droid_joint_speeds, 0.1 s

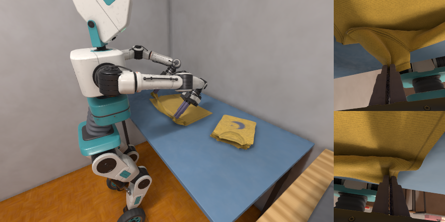R joints 81 10 -109 45 -56 113 31, 399 -142 54, -76 -6 -65, 9 -100 0, 4. L joints 93 17 -111 63 -51 110 38, 396 150 121, -70 7 -71, -10 -100 0, 4. Torso joints 331. Base. Camera -28 -824 555, 41 77 -50, 87 -48 -4

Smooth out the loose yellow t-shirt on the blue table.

[0.05, 0.01, -0.11, 0.06, 0.10, -0.05, 0.00, 0.99, 0.02, 0.06, 0.01, 0.14, 0.01, -0.04, 0.07, 0.99, -0.001, 0.000, 0.000, 0.00]
